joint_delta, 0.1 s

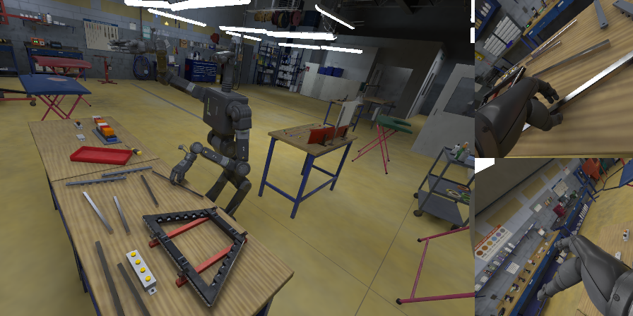R joints 106 48 -59 104 -142 84 -42, 553 -244 1531, 87 47 -11, 47 -88 -1, 96, tips 15 -12 123, 21 106 124, 4 106 125, -13 107 122, -28 104 102. L joints -5 15 -21 125 -20 -84 46, 375 205 875, 11 5 -99, -91 -39 -12, 29, tips 15 -25 124, 24 -69 125, 6 -70 125, -10 -40 66, -21 -39 60. Torso joints 392. Base. Camera 786 1231 1587, -56 -71 -43, -82 56 15

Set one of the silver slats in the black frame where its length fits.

L502506495497501501508501t500500500i500500500m500500500r499500500l501500500
